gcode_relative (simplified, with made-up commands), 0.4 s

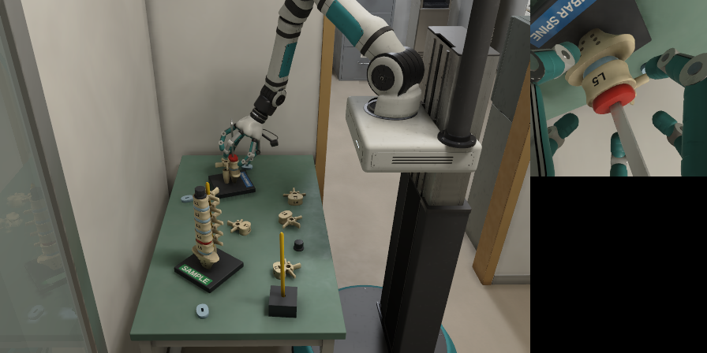R 519 -260 870, 56 20 -81, 75 30 59, 85, tips 0 -66 146, 49 -15 147, 26 36 146, -24 34 146, -49 -16 146. Base. Camera 396 1250 1679, 1 -86 -51, -100 -1 0

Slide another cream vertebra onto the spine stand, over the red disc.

G91 G1 X-11.8 Y-5.0 Z19.5 A-0.2 B0.0 C0.0 S99.4
M100 (thumb) 0.0 3.1 0.1
M100 (middle) 1.3 1.7 0.1
M100 (ring) -3.0 3.8 -0.3
